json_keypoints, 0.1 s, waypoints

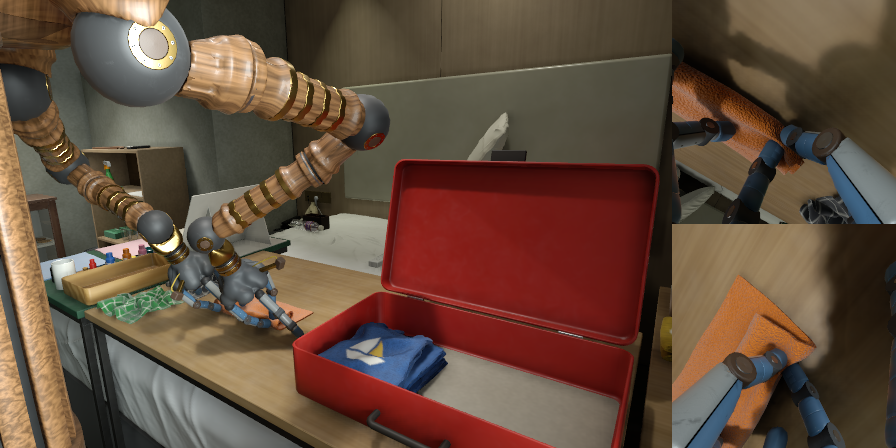R 470 17 29, 49 -7 -87, -86 13 -50, 2, tips 0 -9 181, 126 0 173, 0 12 181, -128 0 172. L 449 200 29, 49 -7 -87, -86 13 -49, 2, tips 0 9 180, 124 0 172, 0 -13 182, -125 0 172. Base. Camera -184 -768 502, 75 63 -23, 64 -77 -4
{"right": {"points": [411.0, 25.2, 133.4, 479.6, 15.4, 34.8, 461.0, 18.1, 24.0], "thumb": [0.0, -9.1, 180.8], "index": [125.5, -0.1, 172.7], "middle": [-0.3, 12.2, 181.4], "ring": [-127.5, 0.0, 172.0]}, "left": {"points": [390.0, 208.1, 133.4, 439.2, 201.0, 23.6, 458.2, 198.2, 34.5], "thumb": [0.0, 8.8, 180.4], "index": [124.3, 0.0, 172.3], "middle": [0.3, -12.9, 181.7], "ring": [-125.0, 0.0, 172.5]}, "base": [0.0, 0.0, 0.000]}

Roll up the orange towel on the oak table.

{"right": {"points": [412.5, 25.0, 132.1, 480.4, 15.0, 33.1, 463.2, 17.5, 23.2], "thumb": [0.0, 8.2, 170.8], "index": [121.6, -0.1, 174.8], "middle": [-0.2, -11.9, 166.9], "ring": [-129.4, 0.0, 171.2]}, "left": {"points": [393.0, 208.0, 133.5, 441.3, 200.7, 23.5, 458.6, 198.1, 33.0], "thumb": [0.0, -7.5, 170.6], "index": [119.0, 0.0, 174.9], "middle": [0.2, 12.1, 165.8], "ring": [-118.5, 0.0, 175.8]}, "base": [0.1, 0.1, 0.000]}
